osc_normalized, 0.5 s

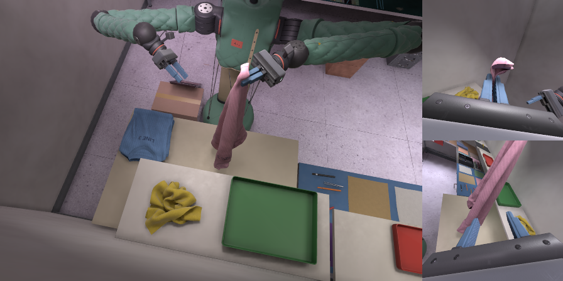R 608 -239 685, 47 77 -43, 77 -12 62, 59. L 707 -5 855, 68 -74 0, -74 -68 0, 5. Camera 1159 -45 1434, -38 -3 -93, -18 98 4

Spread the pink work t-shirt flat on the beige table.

[-0.006, 0.038, -0.374, 0.429, 0.205, 0.008, -0.08, 0.000, 0.017, 0.000, -0.003, -0.008, 0.341, 1.00]
